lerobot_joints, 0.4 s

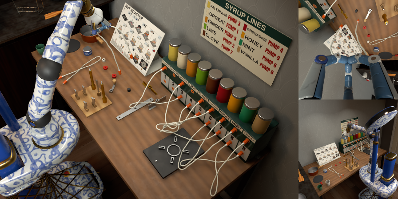R joints 55 23 102 76 143 -80 101, 522 129 448, 49 12 -86, -45 88 -13, 2, tips 0 -9 134, 7 3 132, -10 6 134. Torso joints 512. Base. Camera -15 -992 1324, 38 53 -76, 81 -59 0
{"j1.pos": 55.0, "j2.pos": 23.5, "j3.pos": 102.2, "j4.pos": 75.9, "j5.pos": 142.6, "j6.pos": -80.4, "j7.pos": 100.5, "grip.pos": 1, "thumb_x.pos": 0.0, "thumb_y.pos": -8.7, "thumb_z.pos": 133.9, "index_x.pos": 6.6, "index_y.pos": 2.7, "index_z.pos": 132.4, "middle_x.pos": -9.5, "middle_y.pos": 6.1, "middle_z.pos": 134.0, "t1.pos": 512.0, "forward.pos": 0.0, "left.pos": 0.0, "turn_left.pos": 0.0}

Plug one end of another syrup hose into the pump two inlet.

{"j1.pos": 73.1, "j2.pos": 24.3, "j3.pos": 111.3, "j4.pos": 79.7, "j5.pos": 142.0, "j6.pos": -83.1, "j7.pos": 104.4, "grip.pos": 0, "thumb_x.pos": 0.0, "thumb_y.pos": -3.1, "thumb_z.pos": 129.5, "index_x.pos": 1.2, "index_y.pos": 1.0, "index_z.pos": 128.5, "middle_x.pos": -1.6, "middle_y.pos": 0.9, "middle_z.pos": 128.6, "t1.pos": 512.6, "forward.pos": -0.1, "left.pos": 0.0, "turn_left.pos": 0.0}
